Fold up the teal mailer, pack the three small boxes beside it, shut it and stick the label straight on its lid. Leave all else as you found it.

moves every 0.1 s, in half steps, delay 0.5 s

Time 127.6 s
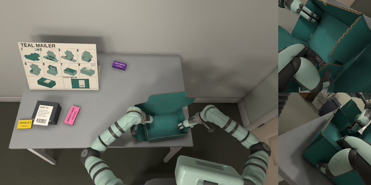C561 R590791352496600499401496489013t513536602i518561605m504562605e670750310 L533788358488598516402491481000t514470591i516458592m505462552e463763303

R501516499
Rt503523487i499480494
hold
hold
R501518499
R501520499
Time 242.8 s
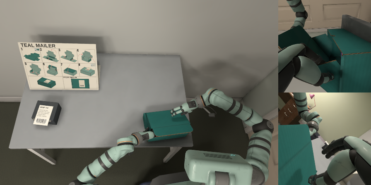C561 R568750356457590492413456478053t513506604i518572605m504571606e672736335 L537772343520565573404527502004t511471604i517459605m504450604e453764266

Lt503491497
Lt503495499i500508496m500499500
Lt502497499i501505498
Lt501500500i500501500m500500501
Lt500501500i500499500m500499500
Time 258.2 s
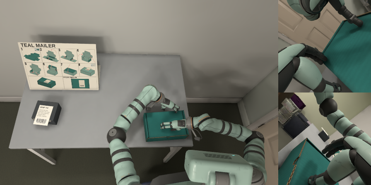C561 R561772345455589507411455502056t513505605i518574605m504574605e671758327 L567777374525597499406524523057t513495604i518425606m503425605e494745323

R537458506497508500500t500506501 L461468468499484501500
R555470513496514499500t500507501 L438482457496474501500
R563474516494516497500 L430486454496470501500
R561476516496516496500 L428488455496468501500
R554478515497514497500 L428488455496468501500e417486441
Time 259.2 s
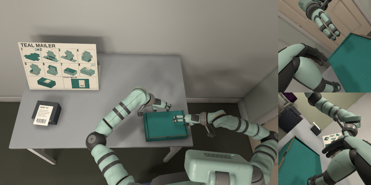C561 R577760349457590510411456516058t513503605i518574605m504574605e684745323 L550760365522597504403522495053t513493604i518427606m503428605e472737314

L490496493499496501500
hold
R501498499
L500498497
hold
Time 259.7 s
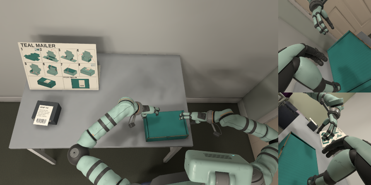C561 R584757351459591511412458522058t513504605i518574605m504574605e690739318 L536757356520598506406521474053t513493604i518427606m503428605e455732298

hold
hold
hold
R499498496
hold
hold
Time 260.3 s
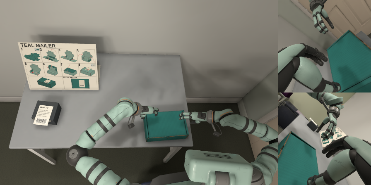C561 R584757351459591511412458521058t513504605i518574605m504574605e690739318 L535757356520598506406521473053t513493604i518427606m503428605e454732297

hold
B499503500
B498511500
R497496497 B495524499
B492537498
B489547498
B488554498
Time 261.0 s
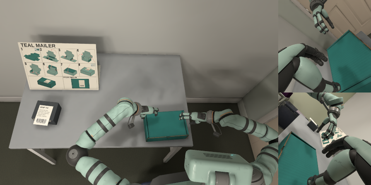C561 R583758351459591510412458521058t513504605i518574605m504574605e690739318 L535757356520598506406521473053t513493604i518427606m503428605e454732297

B488557498
B487558498
B488555498
B489548499
B491539499
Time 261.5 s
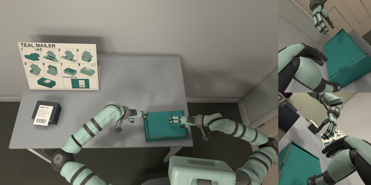C561 R566757344459591511412458522058t513504605i518574605m504574605e675739312 L518757349520598506406521474053t513493604i518427606m503428605e439732291

B494528499
R508498500499500501500 B497515499
hold
hold
hold
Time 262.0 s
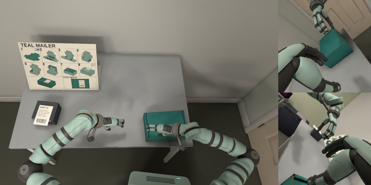C561 R538757333460591511412458523058t513504605i518574605m504574605e647739300 L489757338520598506406521474053t513493604i518427606m503428605e411732282

hold
hold
hold
hold
hold
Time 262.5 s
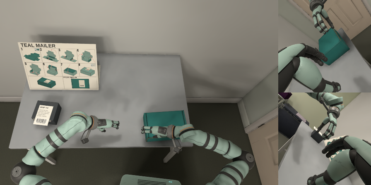C561 R534758331459591510412458523058t513504605i518574605m504574605e640739297 L486757337520598506406521475053t513493604i518427606m503428605e404732279

L472498497504492493500t500497500i500501500m500503500
L436500495509486486500t500491500i500507500m500508500
L412502493513480482500t500488500i500510500m500512500
L400504495514476480500t500490500i500510500m500510500
L394504495514476478500t500497500i500505500m500505500
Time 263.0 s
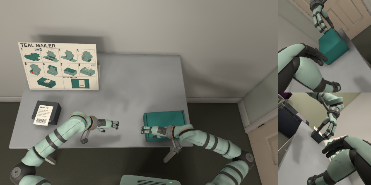C561 R533757331459591511412458523058t513504605i518574605m504574605e639739297 L485757337520598506406521475053t513493604i518427606m503428605e404732279

L395506496514476478500t500497500i500505500m500502500
L394506497514476478500t500499500i500504499m500501500
L394506497516476476500t500494499i500507499m500503500
L395504496516474476500t499500500i500501500m500501500e508564439
L395504496514474478500t499500500e522588451
